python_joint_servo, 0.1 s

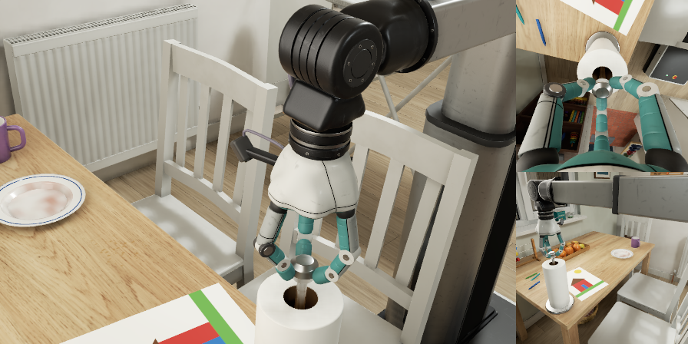R joints 92 205 205 -1 -90 -165, 25 -850 286, -1 -1 -100, 28 96 -1, 25, tips 0 -20 146, 18 10 146, -18 10 145. Torso joints 802. Camera 361 -1255 718, -61 60 -52, 68 74 4
arm.servo_j([1.597, 0.205, 0.205, -0.009, -1.564, -2.879])
arm.gripper.move(0.025)
arm.move_thumb(0.000, -0.020, 0.146)
arm.move_index(0.018, 0.010, 0.146)
arm.move_middle(-0.018, 0.010, 0.145)
torso.move(0.802)

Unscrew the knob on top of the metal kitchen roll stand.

arm.servo_j([1.598, 0.206, 0.206, -0.005, -1.574, -2.952])
arm.gripper.move(0.010)
arm.move_thumb(0.000, 0.000, 0.134)
arm.move_index(-0.008, -0.004, 0.129)
arm.move_middle(0.009, -0.003, 0.129)
